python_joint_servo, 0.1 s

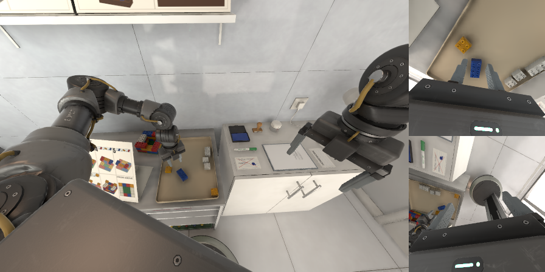R joints 136 24 -103 128 -68 36 -133, 381 -145 404, 0 0 -100, -51 -86 0, 110. L joints 89 48 -113 120 -70 -13 35, 416 318 87, 1 0 -100, 82 -57 0, 42. Torso joints 750. Base. Camera 124 31 686, 63 27 -73, 39 -92 0
right.servo_j([2.366, 0.420, -1.791, 2.237, -1.189, 0.637, -2.321])
right.gripper.move(0.110)
left.servo_j([1.546, 0.839, -1.965, 2.095, -1.218, -0.224, 0.617])
left.gripper.move(0.042)
torso.move(0.750)
base.move(0.000, 0.000, 0.000)

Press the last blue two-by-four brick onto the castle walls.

right.servo_j([2.366, 0.418, -1.790, 2.236, -1.188, 0.637, -2.320])
left.servo_j([1.476, 0.760, -1.963, 2.125, -1.207, -0.296, 0.824])
